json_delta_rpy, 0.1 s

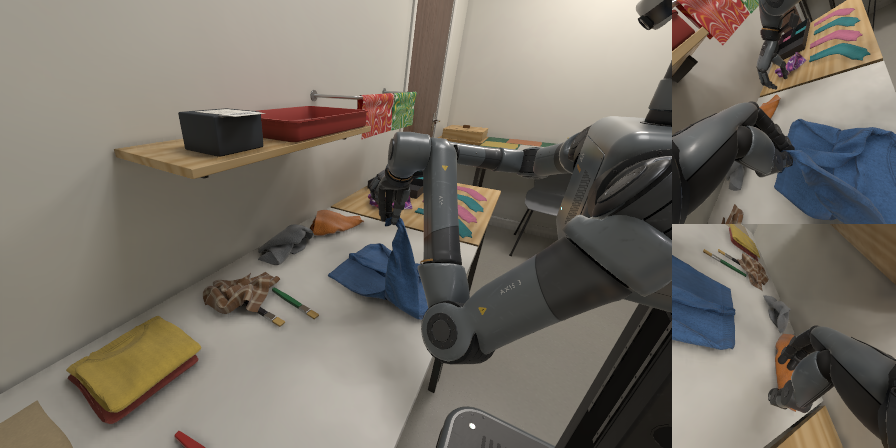R 617 -304 923, 14 -1 -99, 69 71 9, 40, tips 17 19 123, 26 75 124, 6 76 125, -15 75 121. L 474 -21 994, -1 1 -100, -58 82 1, 0, tips 13 -36 124, 24 -49 125, 6 -53 126, -13 -47 121. Base. Camera 232 672 1317, 47 -77 -43, -85 -53 2

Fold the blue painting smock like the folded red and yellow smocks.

{"right": {"position": {"x": 0.0, "y": -5.0, "z": -0.2}, "rotation": {"roll": -0.1, "pitch": 0.2, "yaw": 1.0}}, "left": {"position": {"x": -1.0, "y": -16.7, "z": -4.3}, "rotation": {"roll": -0.1, "pitch": 0.3, "yaw": -1.3}}}
